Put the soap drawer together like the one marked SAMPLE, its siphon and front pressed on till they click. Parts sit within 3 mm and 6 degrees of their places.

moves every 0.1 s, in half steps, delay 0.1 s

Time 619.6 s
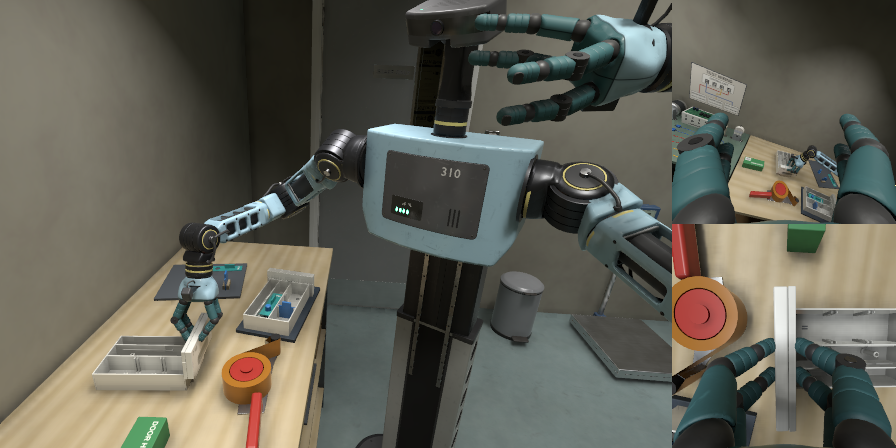C523 R422644424498596472400497498014t518486630i519517630m481516631r481486631e467587502 L535497343401507509506462592112t519566631i519434631m481434631r481566631e615564330

hold
hold
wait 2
R503508500
R503518500
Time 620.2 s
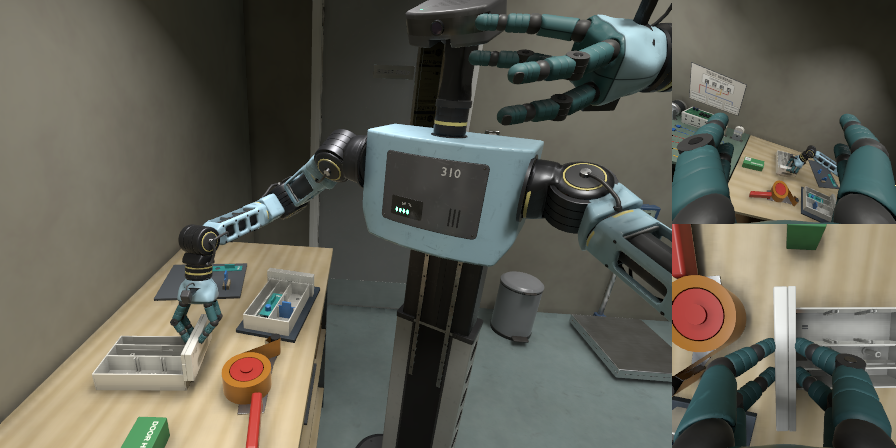C523 R422644423498596472400497498014t518486630i519517630m481516631r481486631e466587502 L535497343401507509506462592112t519566631i519434631m481434631r481566631e615564330

R501530502
R501536502
R503536503e508514491
R504532502
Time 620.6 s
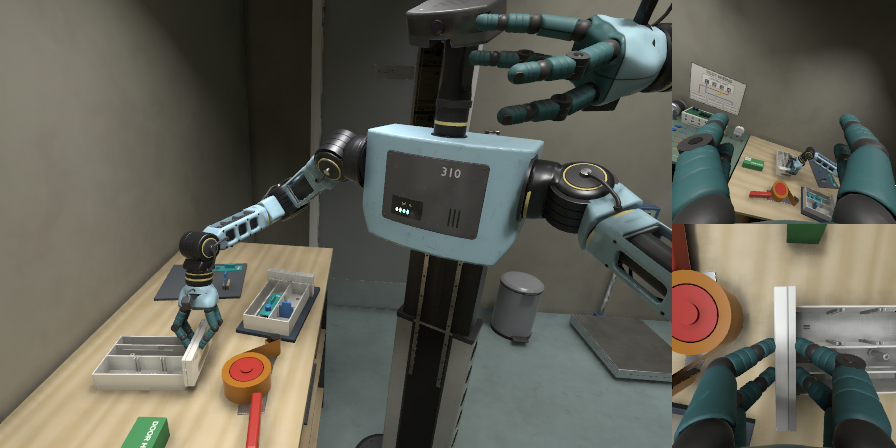C523 R422650423498596472400497498014t518486630i519517630m481516631r481486631e467588501 L535497343401507509506462592112t519566631i519434631m481434631r481566631e615564330

R504530502
R503526500
R501526502
R501526502
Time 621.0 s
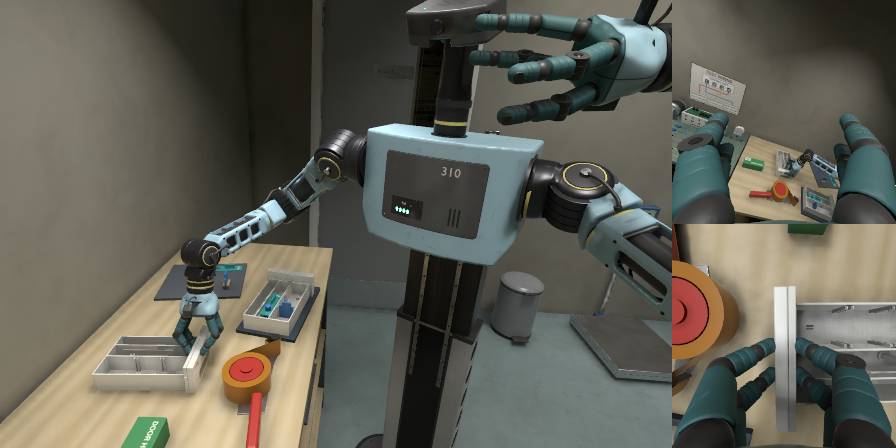C523 R422653423498596472400497498014t518486630i519517630m481516631r481486631e468589500 L535497343401507509506462592112t519566631i519434631m481434631r481566631e615564330

R501526502
Rt500527485i500461474m500459472
R501516504
R501508504
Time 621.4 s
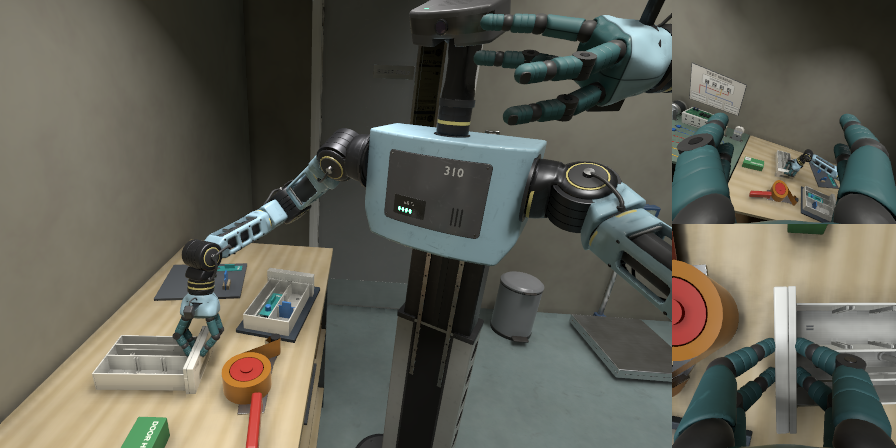C523 R422653423497596472400496498014t519486630i519517630m481517631r481486630e467589500 L536497343401507509506462592112t519566631i519434631m481434631r481566631e615565330

R501502504
R501494504
R503492503
R503490503
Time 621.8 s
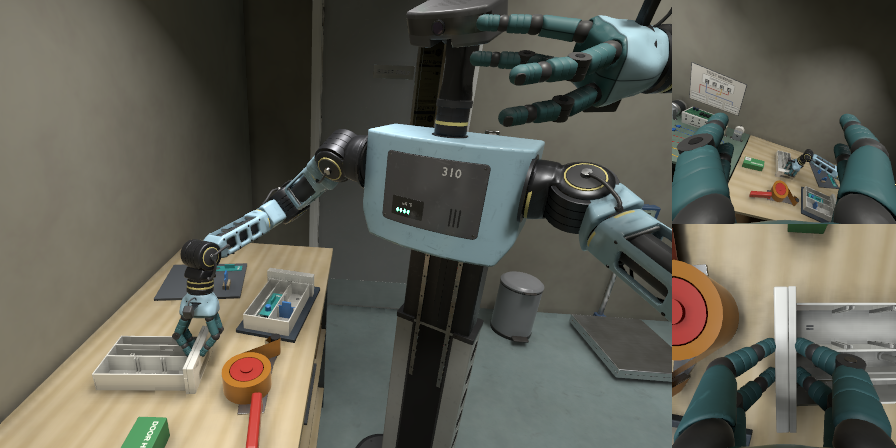C523 R422653423498596472400497498014t519486630i519517630m481517631r481486630e467589500 L535497343401507509506462592112t519566631i519434631m481434631r481566631e615565330

hold
hold
R503494500
hold
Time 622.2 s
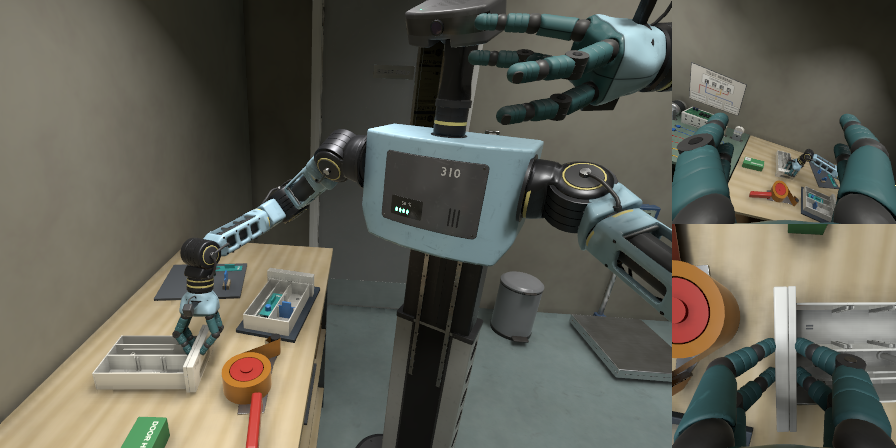C523 R422652423498596472400497498014t519486630i519517630m481517631r481486630e467589501 L535497343401507509506462592112t519566631i519434631m481434631r481566631e615564330

hold
hold
R501502502
R501506502
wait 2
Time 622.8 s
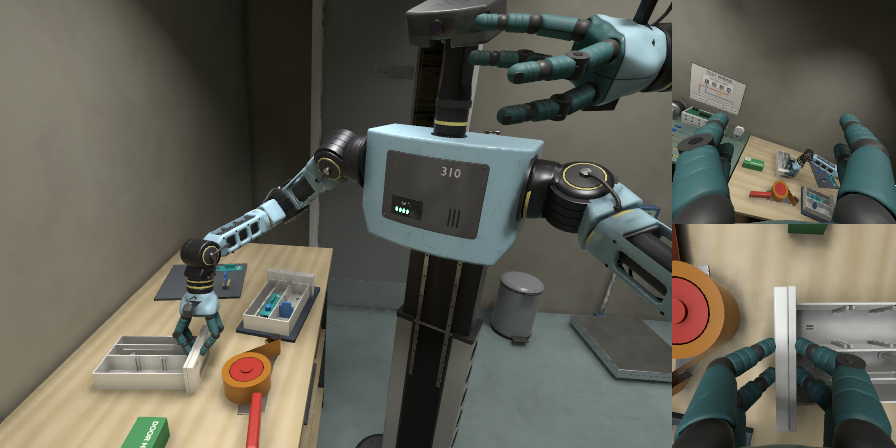C523 R422653424498596472400497498014t519486630i519517630m481517631r481486630e467589501 L535497343401507509506462592112t519566631i519434631m481434631r481566631e615564330

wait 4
R500500503
hold
hold
hold
R501498502t500521490i500468483m500466481r500532481
R501496502t500507497i500488495m500487495r500512495
R501488502t500499500i500501500m500501500r500499500
R501476504t500497500i500503500m500503500r500497500
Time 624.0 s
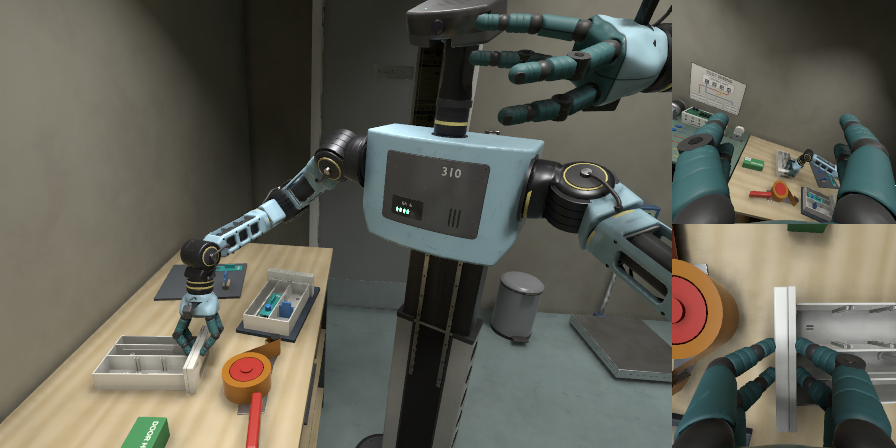C523 R422653424498596472400497498016t519485630i519518631m481517631r481485631e467589501 L535497343401507509506462592112t519566631i519434631m481434631r481566631e615564330

R498454510500504500500t500495500i500505500m500505500r500495500e502492512
R496436524498508501500t500493501i500506500m500505500r500492500e508488519
R483436561497520500500i500503500e531488534
R469448598494530499500m500502500r500496500e552488545
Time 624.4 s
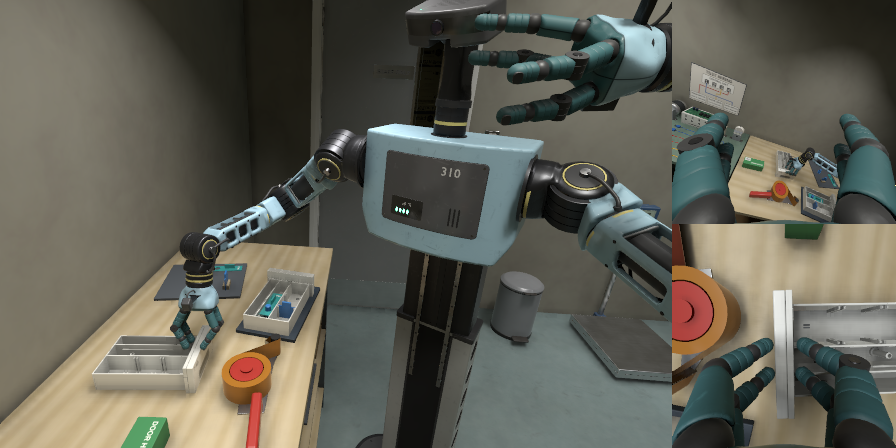C523 R421645426497596471400497501029t519478631i519524631m481523631r481478631e469587503 L535497343401507509506462592112t519566631i519434631m481434631r481566631e615564330

R457466634493542498500e571492548
R451482654492548499500e577496543
R445494664493550501500e575498534
R445500667493552501500
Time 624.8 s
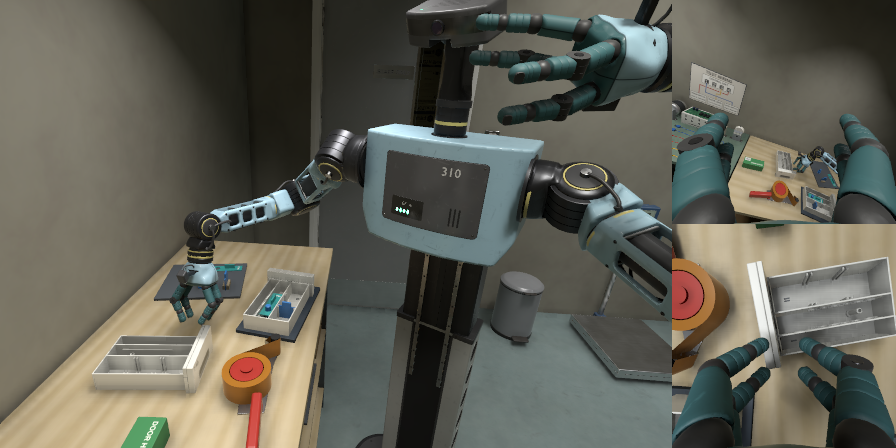C523 R413641447491594468403498524030t519477631i519524631m481524631r481477631e480586510 L535497343401507509506462592112t519566631i519434631m481434631r481566631e615565330

R445506667494552502500
R446510668493552504500
R448512667493554504500
R448516667493554504500
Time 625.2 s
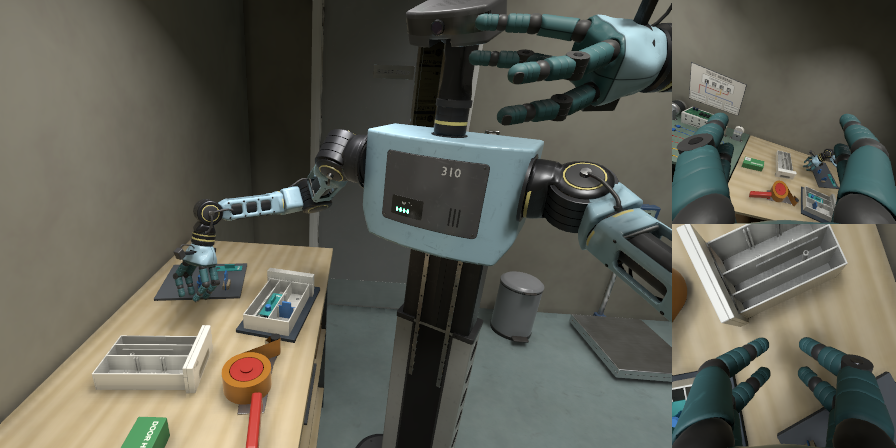C523 R404642471482593467412500548030t519477631i519524631m481524631r481477631e487586513 L535497343401507509506462592112t519566631i519434631m481434631r481566631e615565330

R448518667494554505500e510506500
R450522663494552505500e498508494
R452526650494548505500
R459528632497542505500
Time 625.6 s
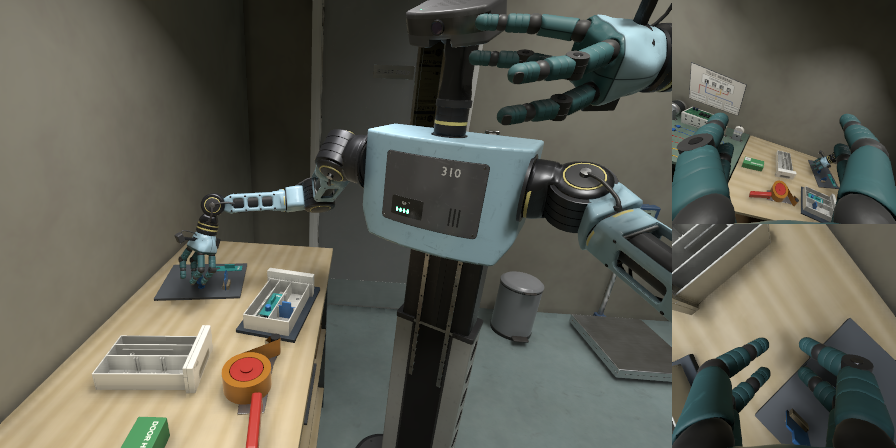C523 R397644492473591469426501568030t519477631i519524631m481524631r481477631e487587513 L535497343401507509506462592112t519566631i519434631m481434631r481566631e615564330

R470526602498534504500
R480522571500524503500
R490516542
hold
